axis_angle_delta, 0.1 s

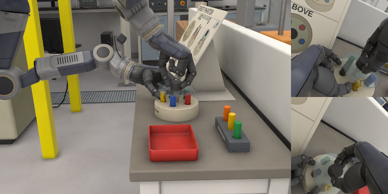R 494 29 91, 0 0 -100, 94 -34 0, 26, tips 15 26 124, 24 68 126, 6 66 125, -9 39 58, -21 40 53. L 482 75 43, 32 -79 -52, -94 -35 -5, 31, tips 21 -16 124, 18 -80 126, 6 -44 72, -9 -41 65, -21 -40 58. Base. Camera 302 -734 332, 13 93 -34, 99 -15 -3

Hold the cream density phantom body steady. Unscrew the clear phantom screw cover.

right position: -0.1 0.1 -0.1; rotation: 0.00 0.02 1.00 26.0; gripper: 1.2; thumb: 0.1 0.4 -0.1; index: 0.0 -0.5 -0.1; middle: 0.1 -0.1 0.0; ring: -0.1 0.2 -0.1; little: 0.0 0.1 -0.1
left position: -0.2 -0.1 -1.0; rotation: 0.34 0.90 -0.27 1.4; gripper: 3.7; thumb: -0.6 0.5 0.0; index: -0.3 -0.2 0.0; middle: 0.0 0.0 -0.1; ring: 0.0 0.0 -0.1; little: 0.0 0.0 0.0
